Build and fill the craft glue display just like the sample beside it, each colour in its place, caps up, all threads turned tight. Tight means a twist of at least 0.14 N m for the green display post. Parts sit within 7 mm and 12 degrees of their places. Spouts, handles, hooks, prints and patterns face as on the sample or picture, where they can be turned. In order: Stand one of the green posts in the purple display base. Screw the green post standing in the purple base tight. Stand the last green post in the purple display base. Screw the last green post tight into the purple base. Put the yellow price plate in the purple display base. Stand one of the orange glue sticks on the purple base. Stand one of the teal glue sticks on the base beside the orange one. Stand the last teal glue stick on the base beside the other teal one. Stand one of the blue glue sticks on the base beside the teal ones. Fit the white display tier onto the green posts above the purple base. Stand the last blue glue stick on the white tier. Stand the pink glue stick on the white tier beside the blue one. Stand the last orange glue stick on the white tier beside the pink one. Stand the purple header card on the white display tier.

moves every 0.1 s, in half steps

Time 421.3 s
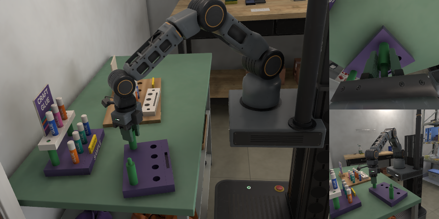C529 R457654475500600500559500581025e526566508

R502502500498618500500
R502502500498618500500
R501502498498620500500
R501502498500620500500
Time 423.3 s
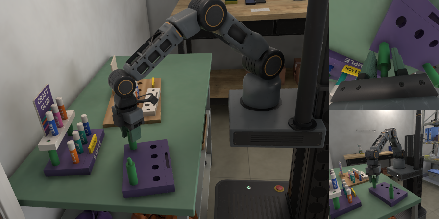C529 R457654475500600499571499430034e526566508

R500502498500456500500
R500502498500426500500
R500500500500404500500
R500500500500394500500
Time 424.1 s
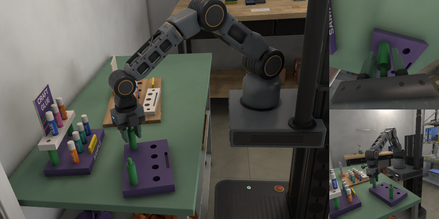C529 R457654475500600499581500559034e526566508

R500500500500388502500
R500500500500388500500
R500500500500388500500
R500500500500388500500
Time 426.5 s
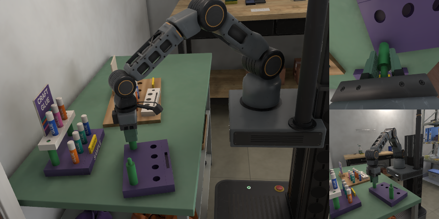C529 R457654475500600500509500400025e526566508

hold
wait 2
R500500500500532500500
R500500500500566500500
R500500500500592500500
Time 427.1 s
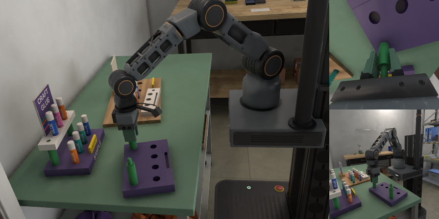C529 R457654475500600500485500401025e526566508

R500500500500604500500
R500500500500610500500
R500500500500612500500
R500500500500614500500
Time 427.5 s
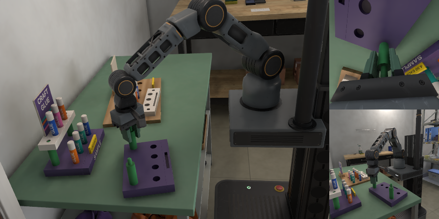C529 R457654475500600500419500441025e526566508

R500500500500612500500
R500500500500612500500
R500500500500614500500
R502500500500612500500
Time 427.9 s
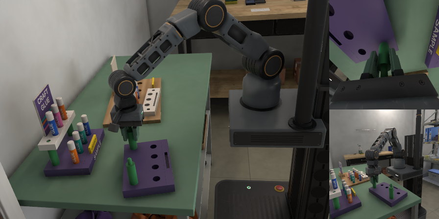C529 R457654475500600500402500521025e526566508

R502500501500612500500
R502500501500612500500
R502500501500612500500
R502500500500612500500
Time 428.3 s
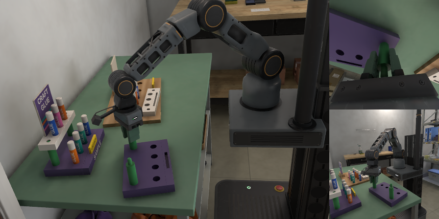C529 R457654475500600500449500586025e526566508

R502500500500612500500
R502500500500612500500
R502500500500614500500
R502500500500614500500
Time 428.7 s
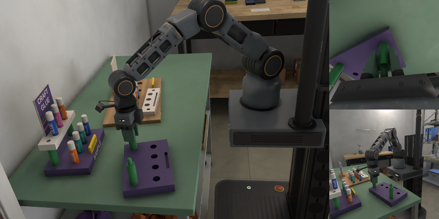C529 R457654475500600500530500595025e525566508

R502500500500612500500
R502500500500612500500
R502500500500612500500
R502500500500612500500
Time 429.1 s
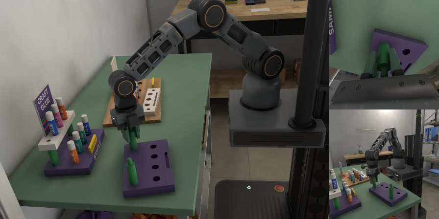C529 R457654475500600500591500542025e525566508

R502500500500612500500
R502500500500612500500
R501500498500610500500
R501500498500600500500
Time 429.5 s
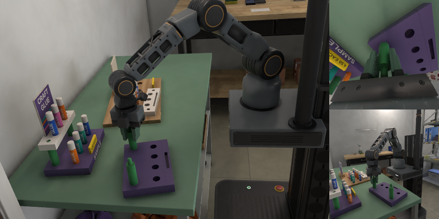C529 R457655475500600500592500462025e526566508

R501500498500582500500
R500500500500548500500
hold
hold
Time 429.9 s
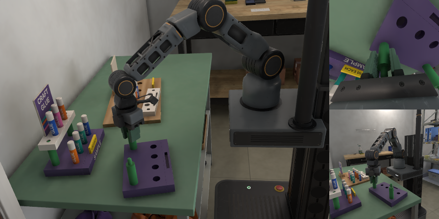C529 R457655475500600500571500430025e525566508

hold
R500500498500500500510
R500500498500500500509
hold
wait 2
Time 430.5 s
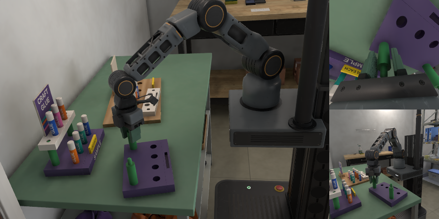C529 R457655475500600500571500430034e525566508

hold
R500500502500482500500
R500500502500452500500
R500500500500422500500
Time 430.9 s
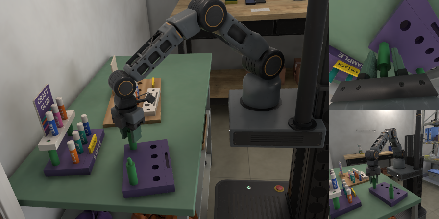C529 R457655475500600500586500449034e525566508

R500500500500402500500
R500500500500392500500
R500500500500388500500
R500500500500388500500
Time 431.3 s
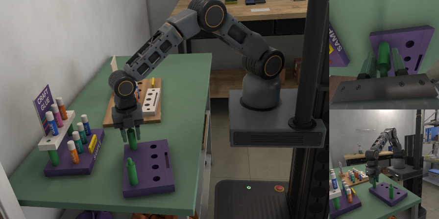C529 R457655475500600500597500526034e525566508

R500500500500388500500
R500500500500388500500
R500500500500388500500
R500500500500388500500
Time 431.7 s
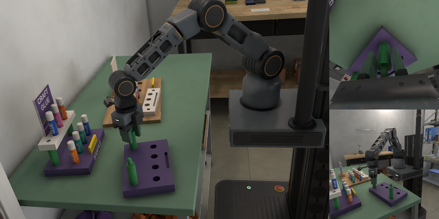C529 R457655475500600500546500589034e525566508

R500500502500388500500
R500500502500388500500
R500500500500388500500
R500500500500388500500
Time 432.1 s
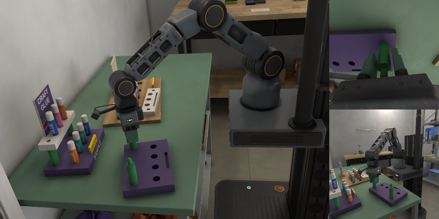C529 R457655475500600499466501594034e526566508

R500500500500388500500
R500500500500388500500
R500498500500386500500
R500500500500388500500
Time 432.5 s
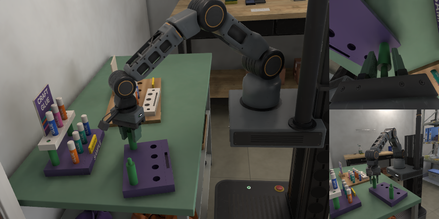C529 R457655475500600499407500537034e525566508

R500500500500388500500
R500500500500388500500
R500500500500388502500
R500500500500388502500
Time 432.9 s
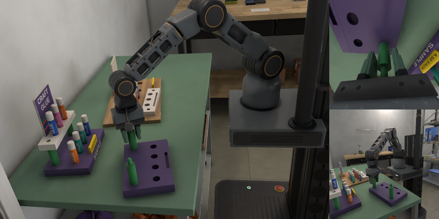C529 R457655475500600499410499457034e525566508

R500500500500388500500
R500500500500388500500
R500500500500388500500
R500498500500396500500
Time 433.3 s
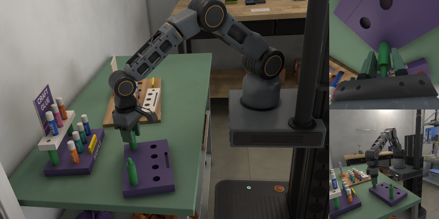C529 R457655475500600499471499404034e525566508

R500500500500408500500
R500500502500436500486
R502500501500470500500
R500500500500492500500
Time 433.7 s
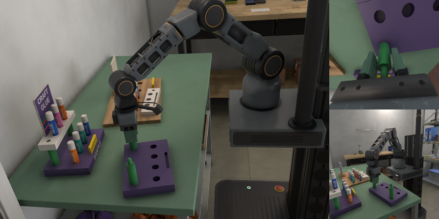C529 R457655475500600499509499400034e525566508

hold
R500500500
hold
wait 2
R500500500500532500500
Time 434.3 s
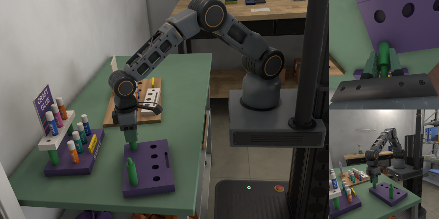C529 R457655475500600499509499400025e525566508

R500500500500568500500
R500500500500592500500
R500500500500604500500
R500500500500610500500
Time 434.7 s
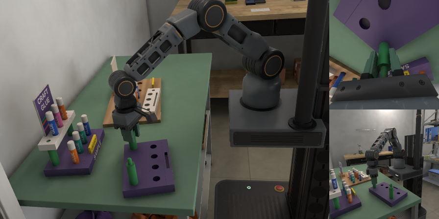C529 R457655475500600499449499414025e525566508

R500500500500612500500
R500500500500612500500
R500500500500614500500
R500500500500614500500
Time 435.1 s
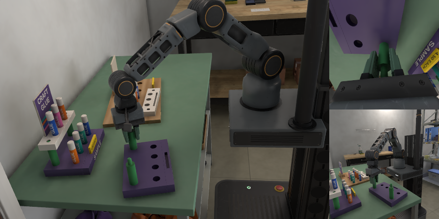C529 R457655475500600500402500480025e525566508

R502500500500612500500
R502500500500612500500
R502500500500612500500
R502500500500612500500
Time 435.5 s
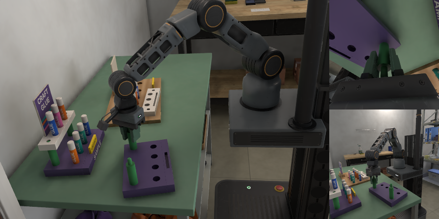C529 R457655475500600500419500559025e525566508

R502500500500612500500
R502500500500612500500
R502500500500612500500
R502500500498612500500
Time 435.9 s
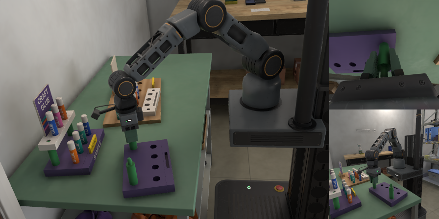C529 R457655475500600500489500599025e525566508

R502500500498614500500
R502500500500612500500
R502500500500612500500
R502500500498612500500
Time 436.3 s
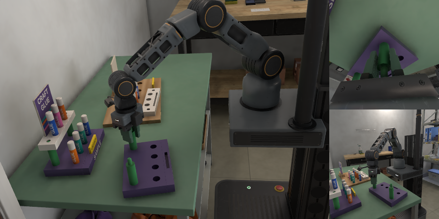C529 R457655475500600500566500575025e525566508

R502500500498614500500
R502500500500612500500
R502500500500612500500
R502500500500612500500
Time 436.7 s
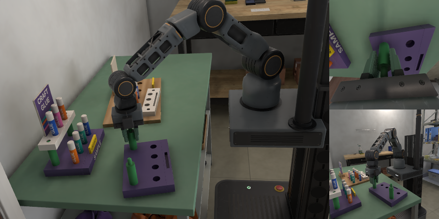C529 R457655475500600500600500502025e525566508

R502500500500610500500
R502500500500600500500
R502500500500582500500
R502500500500548500500
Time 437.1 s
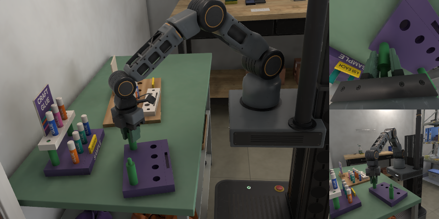C529 R457655475500600500576500435025e525566508

hold
R500500500500502500500
hold
R500500500500500500510
R502500500500500500509
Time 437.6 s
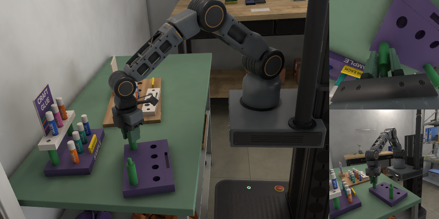C529 R457655475500600500571500429025e525566508

hold
hold
R498500500500494500500
R498500500500464500500
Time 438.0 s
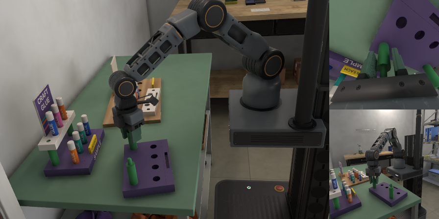C529 R457655475500600500572500430034e525566508

R500500500500432500500
R500500500500404500500
R500500500500388500500
R500500500500382500500
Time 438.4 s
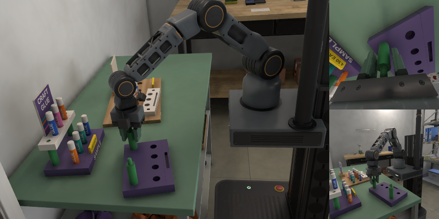C529 R457655475500600500599500488034e525566508

R500500500500380500500
R500498500500380500500
R500500500500380500500
R500500500500380500500
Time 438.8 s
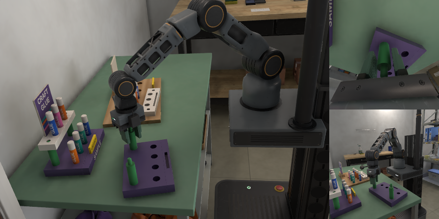C529 R457655475500600500572500570034e525566508

R500500500500380500500
R500500500500380500500
R500500500500380500500
R500500500500380500500
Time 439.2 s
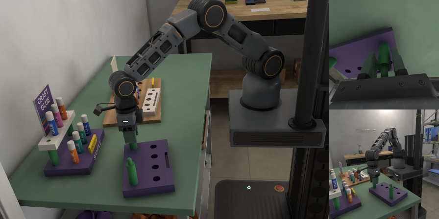C529 R457655475500600499491500600034e525566508

R500500502500380500500
R500500502500380500500
R500498500500380500500
R500498500500380500500
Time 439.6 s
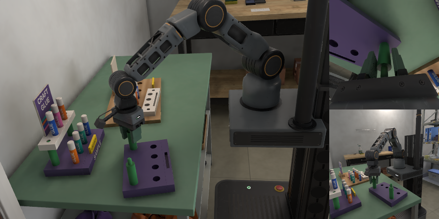C529 R457655475500600499417500556034e525566508

R500500500500380500500
R500500500500378500500
R500500500500380502500
R500500500500380502500
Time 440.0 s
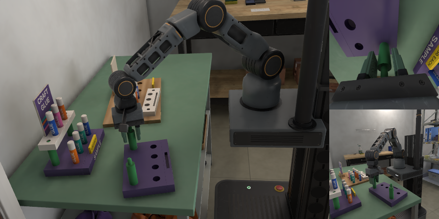C529 R457655475500600499405500470034e525566508

R500500500500380500500
R500500500500380500500
R500500500500382500500
R500500500500394500500
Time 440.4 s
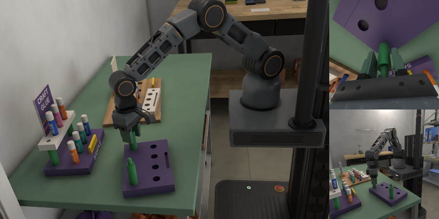C529 R457655475500600499463499407034e525566508

R500500500500414500486
R500500500500450500500
R500500502500482500500
hold
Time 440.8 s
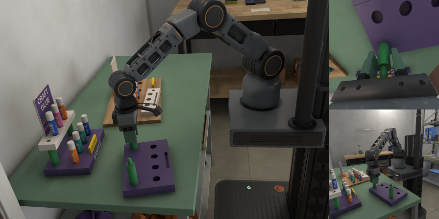C529 R457655475500600499503499400029e525566508

R500500500
hold
hold
hold
R500500500500532500500
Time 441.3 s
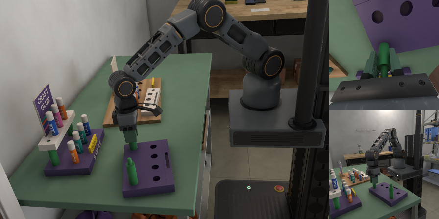C529 R457655475500600499500499400025e525566508

R500500500500568500500
R500500500500594500500
R500500500500606500500
R500500500500612500500
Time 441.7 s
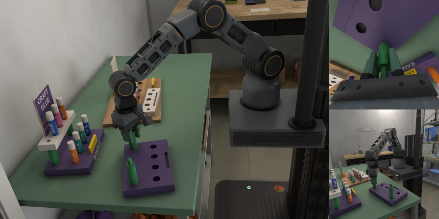C529 R457655475500600499435499424025e525566508

R500500500500614500500
R500500500500614500500
R500500500500614500500
R500500500500614500500
